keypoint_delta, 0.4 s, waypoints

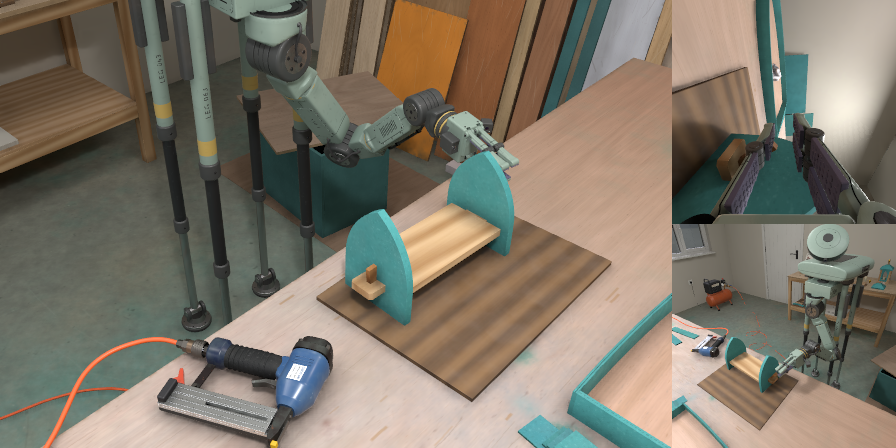R 323 746 1193, 55 12 -83, 4 -99 -11, 23. Base. Camera 884, 0 59 80, 100 0 0

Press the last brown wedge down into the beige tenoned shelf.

R494516492501508500502494499 B500500500
